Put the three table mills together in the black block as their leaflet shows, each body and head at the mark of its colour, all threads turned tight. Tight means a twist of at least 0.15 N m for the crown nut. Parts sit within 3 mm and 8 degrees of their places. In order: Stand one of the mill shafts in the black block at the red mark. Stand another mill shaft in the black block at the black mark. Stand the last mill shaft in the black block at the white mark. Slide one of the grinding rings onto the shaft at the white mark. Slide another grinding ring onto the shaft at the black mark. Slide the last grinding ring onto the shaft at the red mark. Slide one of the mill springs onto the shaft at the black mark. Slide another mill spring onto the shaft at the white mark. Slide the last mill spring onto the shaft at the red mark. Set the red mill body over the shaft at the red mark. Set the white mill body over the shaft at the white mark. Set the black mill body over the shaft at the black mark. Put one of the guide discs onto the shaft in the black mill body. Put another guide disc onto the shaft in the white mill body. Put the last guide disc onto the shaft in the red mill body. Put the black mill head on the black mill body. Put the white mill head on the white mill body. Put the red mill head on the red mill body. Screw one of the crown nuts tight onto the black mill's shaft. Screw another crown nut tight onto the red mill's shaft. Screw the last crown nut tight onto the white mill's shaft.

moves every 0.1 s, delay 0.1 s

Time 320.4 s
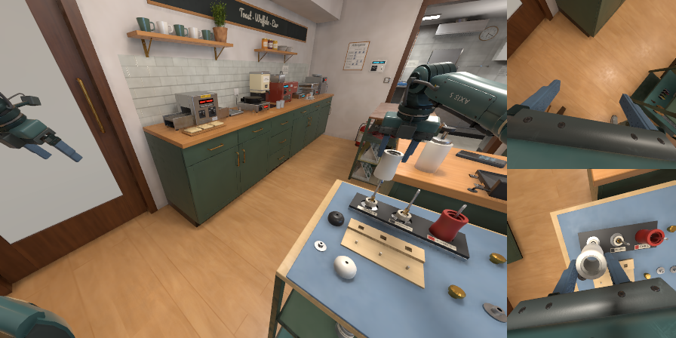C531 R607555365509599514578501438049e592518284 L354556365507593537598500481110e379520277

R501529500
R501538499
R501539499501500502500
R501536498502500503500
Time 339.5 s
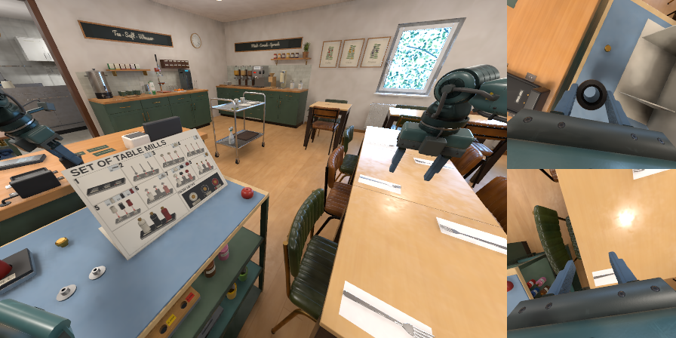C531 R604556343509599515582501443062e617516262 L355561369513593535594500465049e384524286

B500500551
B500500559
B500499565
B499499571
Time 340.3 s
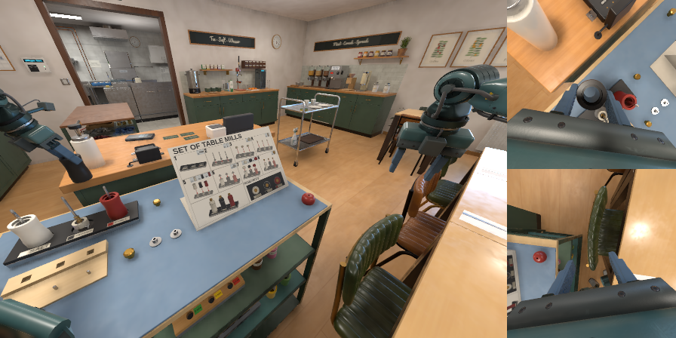C531 R605556343509599514582501443062e618516260 L355561369514593535594500465049e385524288

B500499582
B500500581
B500500579
B500500575
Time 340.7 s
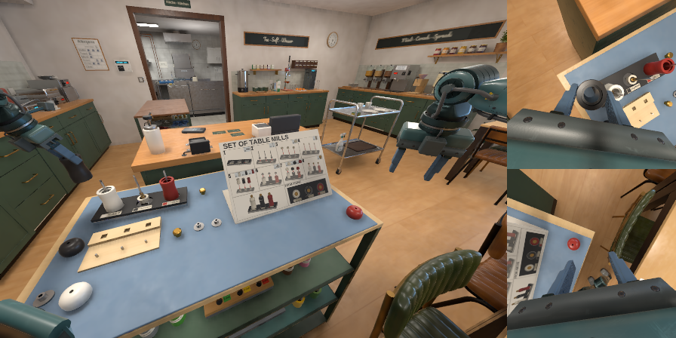C531 R604556343509599514582501443062e617516260 L355560369514593535594500465049e385524288

B500500570
B500500564
B500499558
B499499550
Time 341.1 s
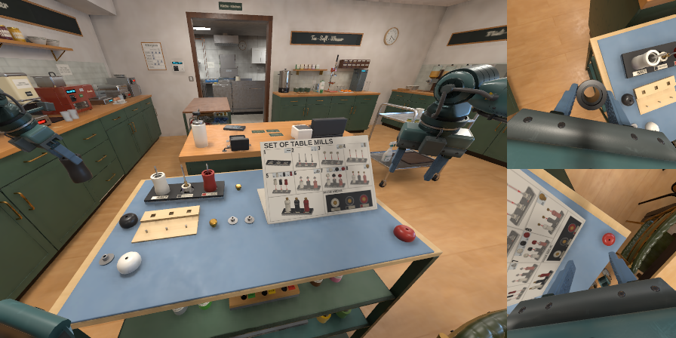C531 R605556343509599514582501443062e617516261 L355561369514593535594500465049e384524287

B499500541
B500500531
B501500522
B500500512
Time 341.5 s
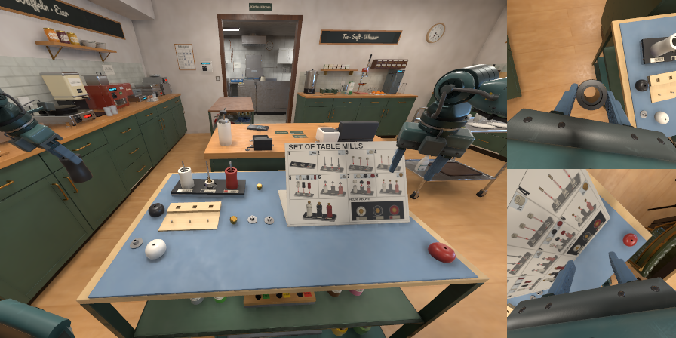C531 R605556343509599514582501443062e617516262 L355561369514593535594500465049e384524286

hold
hold
hold
hold
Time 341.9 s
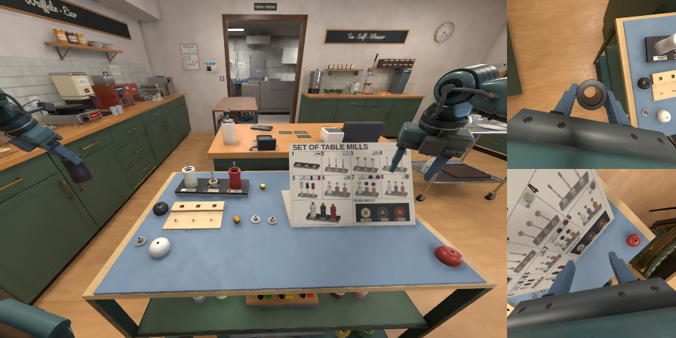C531 R604556343509599515582501443062e616516264 L355560369513593535594500465049e383524285

hold
hold
L510499501
L521498503
L534497506
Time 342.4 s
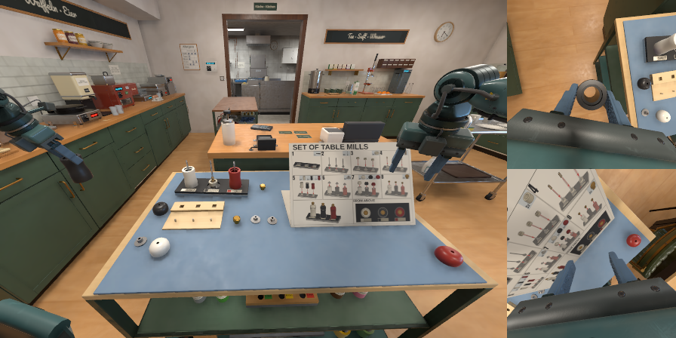C531 R604556343509599515582501443062e616516263 L357561369514593535594500465049e382524284

L545496508
L552496509500499500500
L553496508
L554496508
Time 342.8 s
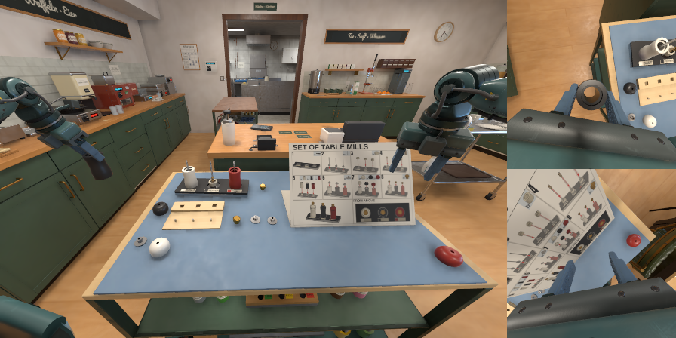C531 R604556343509599515582501443062e616516263 L374559373513593535594500465049e380524281

L554496509e507489508
L553496509499500499500
L553495509500499499500
L553496509
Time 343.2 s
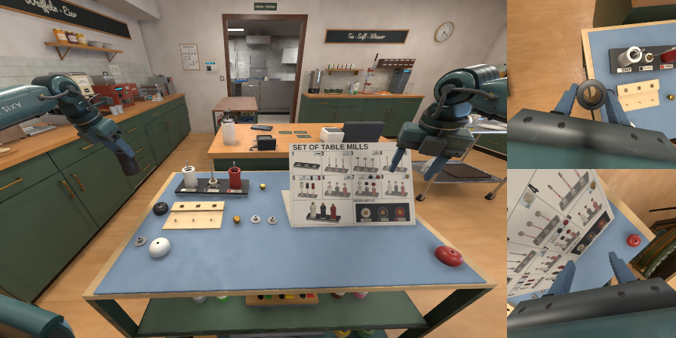C531 R604556343509599515582501443062e616516263 L397558376513593535594500466049e383521283

L553496509
L553496509
L553496509500499500500
L553496508
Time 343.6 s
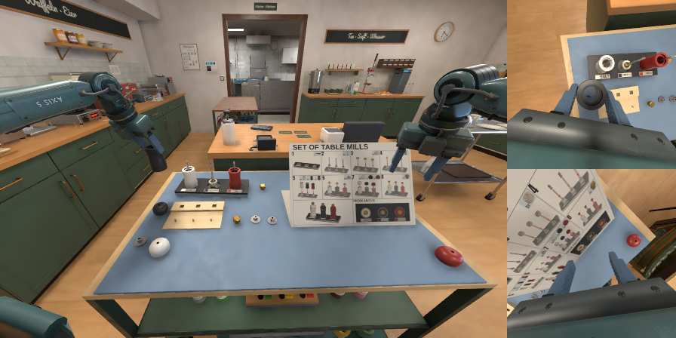C531 R604556343509599515582501443062e616516263 L420556380513593536594500467049e389516290

L553496508e527485519
L552496509e530485520
L549496509
L539497507500499500500
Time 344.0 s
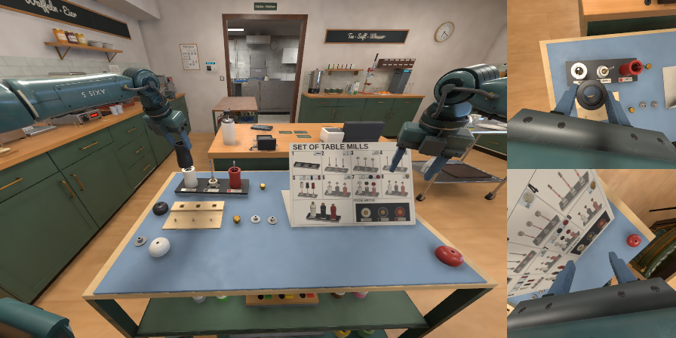C531 R604556343509599515582501443062e616516263 L442554384512593535595500468049e400510298

L527498504
L514498502
hold
hold
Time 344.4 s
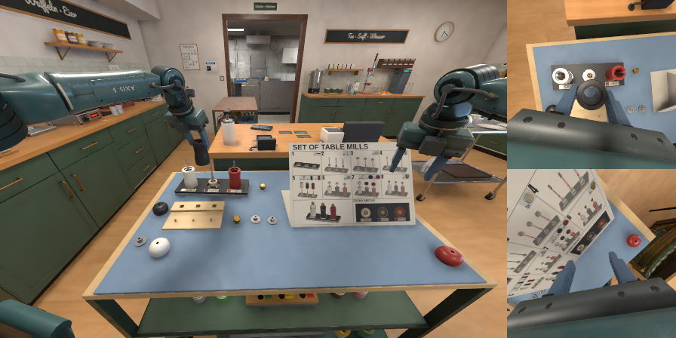C531 R604556343509599515582501443062e616516263 L455554386511593536595500469049e408508303

hold
L503501510
L506501520
L508502525501500501500
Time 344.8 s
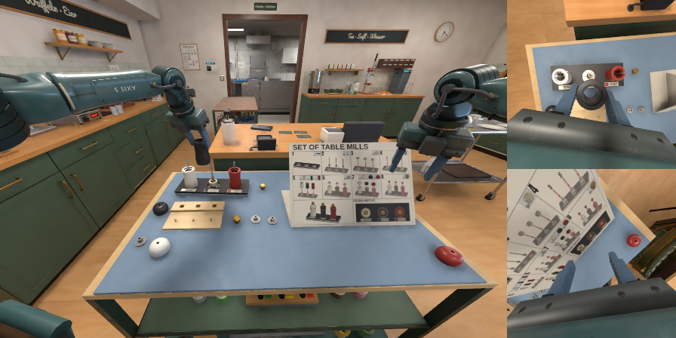C531 R604556344509599515582501443062e616516264 L455554388512593536595500468049e410508304

L508503523502500501500
L505508514
L501516506
L499529501
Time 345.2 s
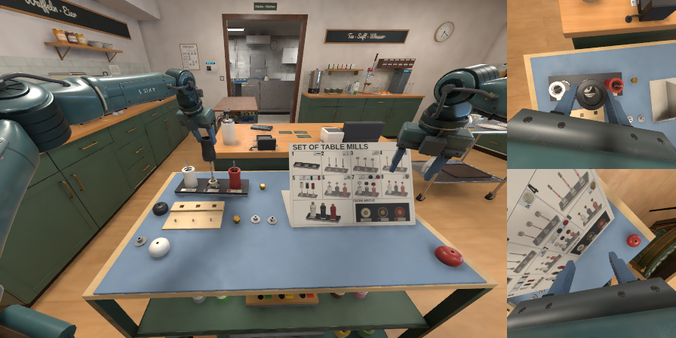C531 R604556343509599515582501443062e616516263 L459556396511592536595501468049e418511309

L500538500
L501541499501500502500
L502537499501500504500e501507503
L503529499501500504500
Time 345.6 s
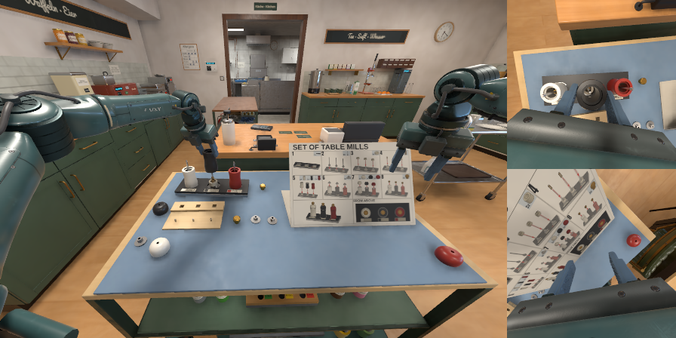C531 R604556343509599515582501443062e616516263 L459570397510592537595503468049e416516310

L503520499501500504500
L501511499501500503500
hold
hold
